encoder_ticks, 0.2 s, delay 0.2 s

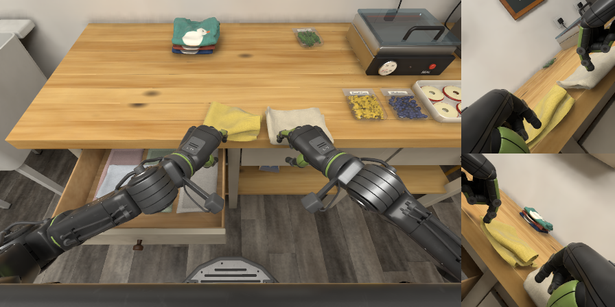R joints 1 48 -23 141 16 -48 31, 413 -138 876, 44 23 -87, 77 41 50, 24, tips 15 20 124, 15 74 125, 7 43 74, -10 40 66, -22 39 60. L joints 24 35 -56 138 -4 -66 48, 413 28 877, 44 -23 -86, -77 40 -50, 25, tips 15 -20 124, 15 -74 125, 6 -44 74, -10 -40 66, -21 -39 59. Torso joints 369. Base. Head 0 56. Camera 104 -1 1326, 55 0 -83, 0 -100 0
2055,2598,1783,3648,2235,1497,2401,24,15,20,124,15,74,125,7,43,74,-10,40,66,-22,39,60,2324,2449,1415,3613,1999,1300,2589,25,15,-20,124,15,-74,125,6,-44,74,-10,-40,66,-21,-39,59,369,0,0,2048,2047,2685

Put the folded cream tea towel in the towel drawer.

2056,2596,1782,3648,2234,1495,2400,24,15,19,124,15,73,125,7,43,74,-10,40,66,-21,39,60,2323,2451,1416,3614,1999,1301,2589,25,15,-20,124,15,-74,125,6,-44,74,-10,-40,66,-22,-40,59,369,0,-89,2049,2048,2685
